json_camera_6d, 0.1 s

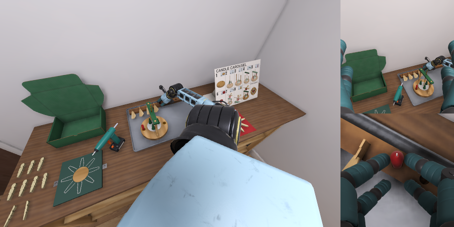R -65 -87 873, -46 25 85, 63 -59 51, 15, tips 19 -15 131, 19 16 131, -19 16 131, -19 -16 131. L -326 26 -63, -2 -71 71, 100 -1 2, 112, tips 19 66 131, 19 -66 131, -19 -66 131, -19 66 131. Base. Head -63 49. Camera 655, 0 -65 -76
{"right": {"position": [-0.065, -0.087, 0.873], "rotation": [-0.626, -0.771, -0.115, 0.630, -0.587, 0.508], "gripper": 0.015, "thumb": [0.019, -0.015, 0.131], "index": [0.019, 0.016, 0.131], "middle": [-0.019, 0.016, 0.131], "ring": [-0.019, -0.016, 0.131]}, "left": {"position": [-0.326, 0.026, -0.063], "rotation": [0.007, -0.706, -0.708, 1.000, -0.006, 0.016], "gripper": 0.112, "thumb": [0.019, 0.066, 0.131], "index": [0.019, -0.066, 0.131], "middle": [-0.019, -0.066, 0.131], "ring": [-0.019, 0.066, 0.131]}, "base": [0.000, 0.000, 0.000], "head": [-1.091, 0.858]}

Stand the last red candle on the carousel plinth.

{"right": {"position": [-0.065, -0.087, 0.873], "rotation": [-0.626, -0.771, -0.115, 0.630, -0.587, 0.508], "gripper": 0.000, "thumb": [0.019, -0.010, 0.131], "index": [0.019, 0.011, 0.131], "middle": [-0.019, 0.012, 0.131], "ring": [-0.019, -0.011, 0.131]}, "left": {"position": [-0.326, 0.026, -0.063], "rotation": [0.008, -0.705, -0.709, 1.000, -0.006, 0.016], "gripper": 0.112, "thumb": [0.019, 0.066, 0.131], "index": [0.019, -0.066, 0.131], "middle": [-0.019, -0.066, 0.131], "ring": [-0.019, 0.066, 0.131]}, "base": [0.000, 0.000, 0.000], "head": [-1.091, 0.857]}
